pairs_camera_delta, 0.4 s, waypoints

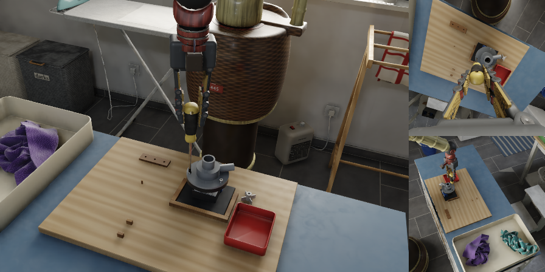R -29 -49 874, -4 81 58, 99 -3 11, 31. Camera 759, 4 -81 -59

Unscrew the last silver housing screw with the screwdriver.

position x=+4 y=+1 z=+5 rotation rx=+2.5 ry=-45.3 rz=-32.9 grip=-31
